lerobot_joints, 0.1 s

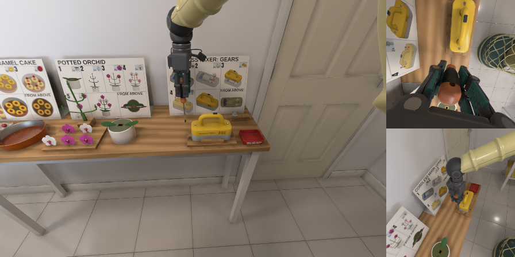R joints 148 -9 32 81 -10 -67 126, 738 148 230, 0 1 -100, -100 0 0, 30. Torso joints 502. Camera 136 13 514, 78 12 -61, 16 -99 0
{"j1.pos": 147.8, "j2.pos": -9.2, "j3.pos": 32.5, "j4.pos": 81.4, "j5.pos": -10.4, "j6.pos": -66.7, "j7.pos": 126.4, "grip.pos": 27, "t1.pos": 502.5}

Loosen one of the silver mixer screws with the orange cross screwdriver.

{"j1.pos": 153.1, "j2.pos": -9.5, "j3.pos": 27.1, "j4.pos": 85.1, "j5.pos": -4.4, "j6.pos": -66.6, "j7.pos": 141.6, "grip.pos": 19, "t1.pos": 501.4}
